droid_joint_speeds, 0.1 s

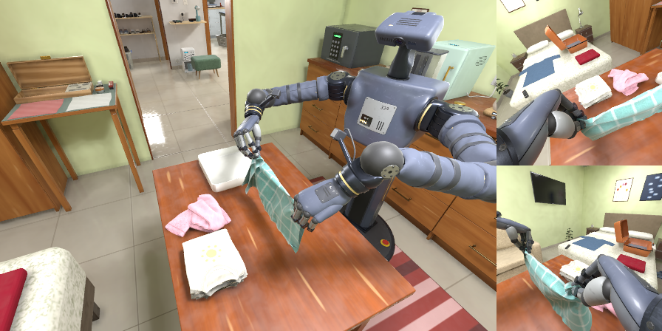R joints 69 46 -54 100 73 -49 47, 628 -102 236, 11 64 -76, 95 15 26, 0, tips 15 39 124, 22 51 126, 2 47 126, -13 47 122, -28 48 109. L joints 91 36 -74 70 87 -66 25, 691 162 229, -7 -29 -95, -97 24 0, 0, tips 13 -42 124, 22 -53 126, 3 -49 125, -12 -47 122, -28 -49 109. Torso joints 569. Base. Camera 1033 412 679, -47 -65 -60, -81 59 0

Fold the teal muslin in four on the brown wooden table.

[0.05, -0.07, -0.02, -0.07, -0.25, -0.20, 0.56, 1.00, 0.000, 0.000, 0.000, 0.000, 0.000, 0.000, 0.000, 0.000, 0.000, 0.000, 0.000, 0.000, 0.000, 0.000, 0.000, -0.01, -0.16, 0.01, -0.24, -0.01, 0.03, -0.10, 1.00, 0.000, 0.000, 0.000, 0.000, 0.000, 0.000, 0.000, 0.000, 0.000, 0.000, 0.000, 0.000, 0.000, 0.000, 0.000, 0.000, 0.000, 0.000, 0.00]
